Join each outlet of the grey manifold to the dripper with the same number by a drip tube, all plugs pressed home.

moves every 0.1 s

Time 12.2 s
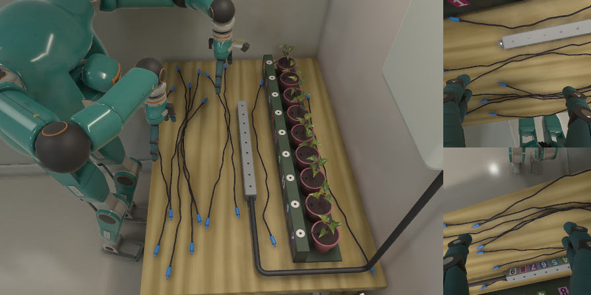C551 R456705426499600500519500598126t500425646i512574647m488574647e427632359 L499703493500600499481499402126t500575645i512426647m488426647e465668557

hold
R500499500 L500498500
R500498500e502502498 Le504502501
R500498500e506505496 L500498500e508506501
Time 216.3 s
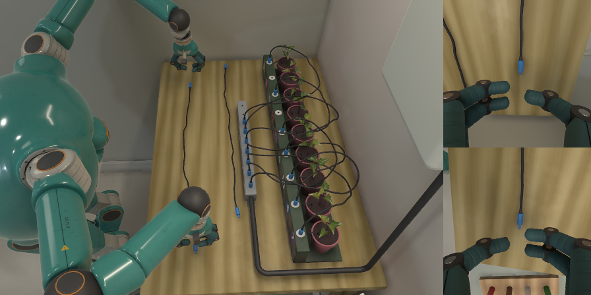C551 R480735359492600505597506521018t500482630i512518630m488517631e441655299 L467731533506599513400506505018t500518630i512483631m488483630e399645549

R499511499493498496500 L498517503494509507500
R499508500495498498500 L499512502496506505500
R500504500497499499500 L500506501498503502500
hold
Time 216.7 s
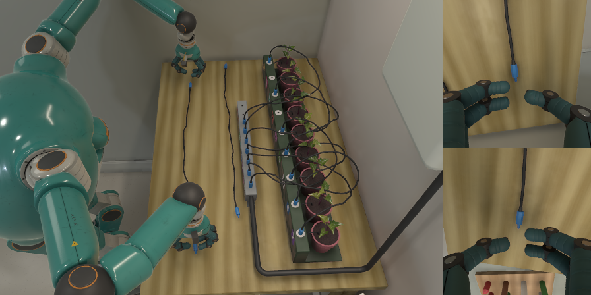C551 R480739358498600495597503525018t500482630i512518630m488517631e444655301 L466738534497600505401496517018t500518630i512483631m488483630e402649550

hold
hold
R499503506 L500503494
R499507512500499500500 L500507488
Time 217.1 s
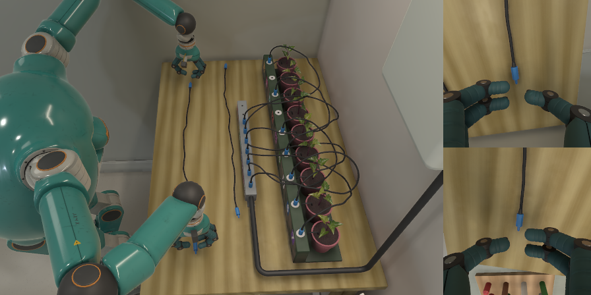C551 R479740360498600495597503525018t500482630i512518630m488517631e445655302 L466739532498600505401497517018t500518630i512483631m488483630e402649550

R499512514 L500512486500501501500e510501495
R499515514500499500500 L500515486e511503495
R499516510 L500516490e508504497
R499515505500499500500 L500515495
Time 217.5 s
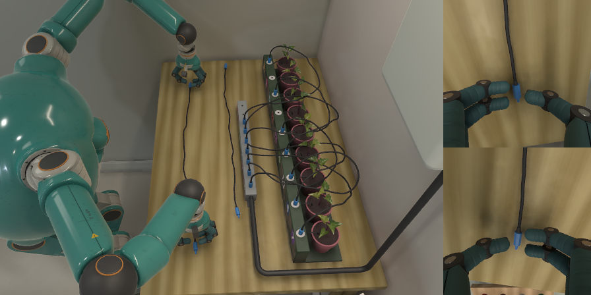C551 R479746364498600494596504526018t500482630i512518630m488517631e453656306 L466745527497600505402496518018t500518630i512483631m488483630e406651548

R500514502 L500514498
R500514501 L500514500
R500512500 L500512500
R500510500 L500510500
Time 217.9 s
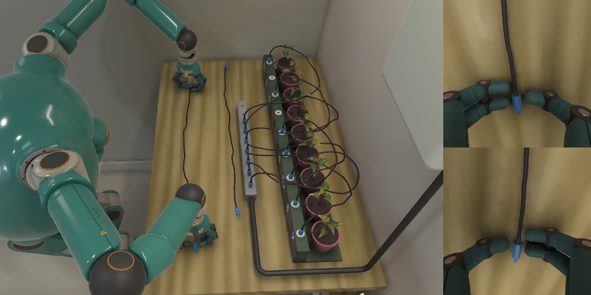C551 R479752365498600494596504527018t500482630i512518630m488517631e456657308 L466751527497600505402496518018t500518630i512483631m488483630e408654548

R500506500 L500506500
hold
R499504499500500501500i500500502
Rm500501501
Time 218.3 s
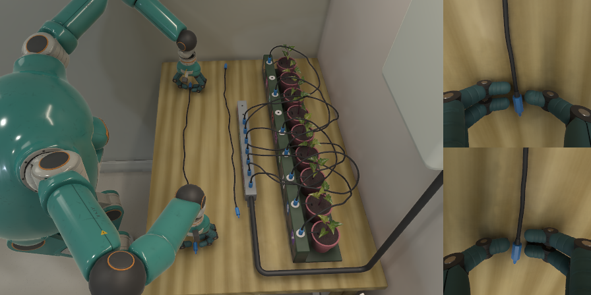C551 R479752365498600495596503527017t500482629i512517629m488517630e456657308 L467751527498600505402497518017t500518629i512484629m488483630e409654548

Lm500500501
Rt500503501i500498502m500497501 Lt500496500i500502502m500504501
Rt500504501i500497502m500496501 Li500503501
Ri500496501 Lt500496500i500504501m500505500
Rt500503500i500496501m500495500 Lt500496500i500504501m500505500
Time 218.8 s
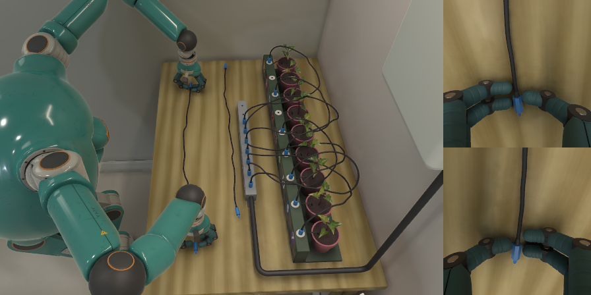C551 R479752365498600495596503527011t500486629i512514629m488513630e456657308 L467751527498600505402497518011t500514629i512486629m488487630e409654548

Rt500503500i500496501 Li500504501
Lt500501500i500499501m500500501
Rt500501499i500499500m500498499 Lt500495496i500504498m500505497
Rt500508496i500494498m500493497 Lt500489492i500509495m500510494
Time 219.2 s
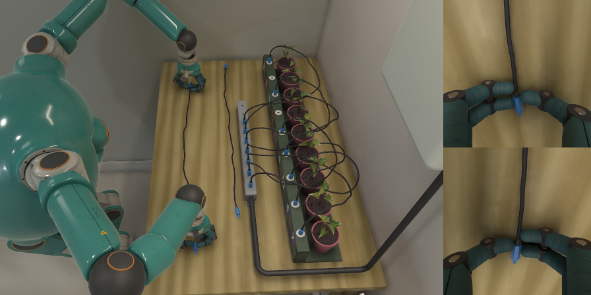C551 R479752365498600495596503527008t500487629i512512629m488511630e456657308 L467751527498600505402497518008t500514629i512488630m488488631e409654548

Rt500513491i500489495m500488494 Lt500485490i500512494m500513493
Rt500515490i500488494m500487493 Lt500487492m500512494
R499502499t500513492i500490496 L499501500t500488493i500509496
R499498499t500512493m500488495 L499498500t500489494m500511495
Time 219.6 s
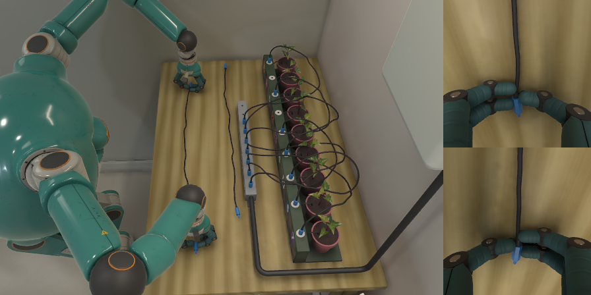C551 R479753365498600495596503527004t500489627i512509628m488510629e456657308 L467751527497600505402497518003t500511627i512491628m488489629e409654548

R499493499m500489495 L499493500
R500488500t500511494i500492496m500489495 L500487500t500490494i500508496m500511495
R500483500t500510494i500492496 L500482500t500491495i500507497m500510495
R499477500t500509495i500493497m500490496 L500477501t500492496m500510496
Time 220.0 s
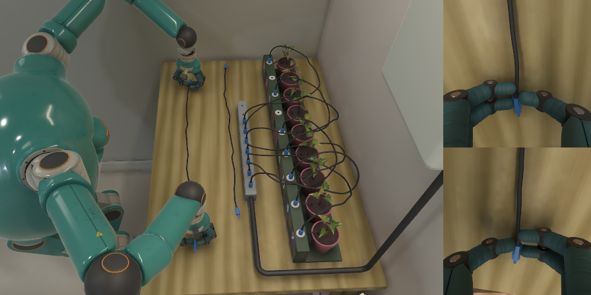C551 R479748365498600495596504527004t500489628i512509629m488510630e454656307 L466746527497600505402496518004t500511628i512490629m488489630e407652548

R499475500t500508495i500494497m500491496 L500475501i500506497m500509496e493486499
R500484500t500508496i500494497m500492496 L500484500t500493496i500506497e496491499
Rt500507497i500495498 Lt500493497m500508496e498497500
Rm500493497 L500501500i500505498
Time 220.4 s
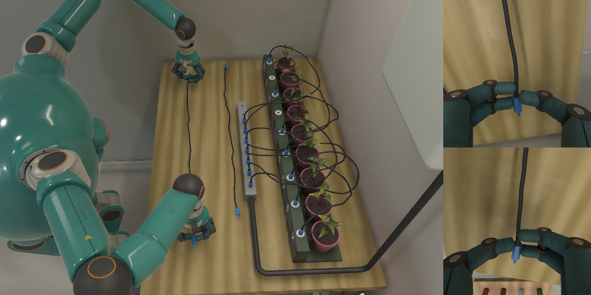C551 R479741365498600495596504527004t500488629i512510630m488510631e451655305 L466739527497600505402496518004t500511628i512490630m488489631e405649548

Rt500506497i500496498 Lt500494497
R500500499 L500500500m500507497
Ri500496498 Li500505498
Rt500505497m500494497 Lt500495497i500504498
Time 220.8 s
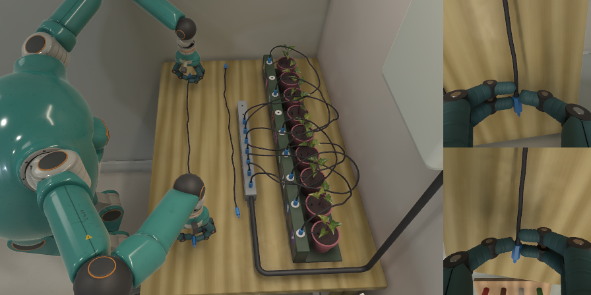C551 R479741365498600495596504527005t500488629i512510630m488511631e451655305 L466739527497600505402496518005t500511629i512490630m488489631e405648548

hold
hold
Ri500497498 Lt500495498m500506497
hold
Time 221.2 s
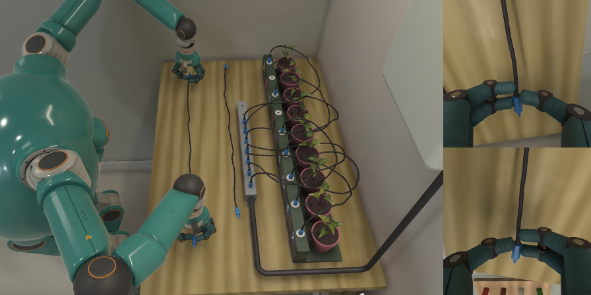C551 R479741365498600495596504527005t500488629i512510630m488511631e451655305 L466739527497600505402496518005t500511629i512490630m488489631e405648548

hold
R505493500503503502500 L507491501498496500500
R511484500506506504500 L515480501496490501500
R517475501509509506500 L522469501494485502500
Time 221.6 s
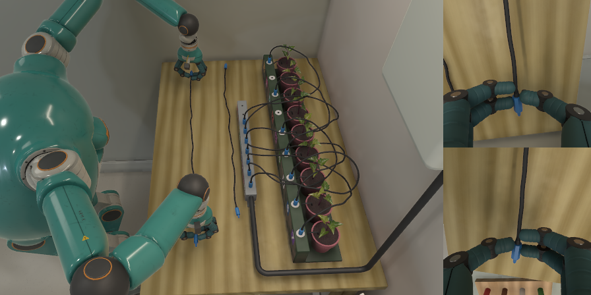C551 R481737365495600499597505523005t500488629i512510630m488511631e449654304 L469735527496600502401496511005t500512629i512490630m488489631e406648547

R521469502511511508500 L528461501493481502500
R525463504514514509500 L532455500492478501500i500503498
R528460507516516510500 L533453498491477501500e518491484
R529459510517516510500 L531453497491476501500e518491483
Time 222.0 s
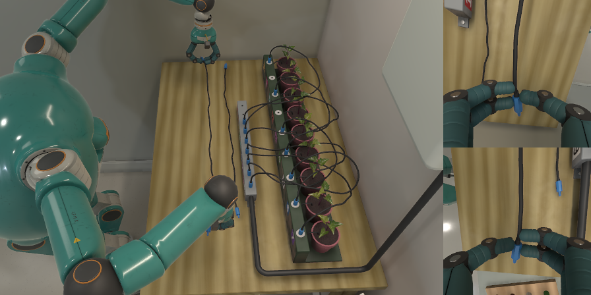C551 R490724367485597518599514507005t500488629i512510630m488511631e448653304 L481719527495599490402494484005t500512629i512490630m488489631e412645542

R529459513517516510500 L530454495491477500500e517492483
R529459517517517510500 L528456494492478499500
R528461520517518509500 L526458492493479499500
R528463523517518508500e510495509 L524462490493480498500
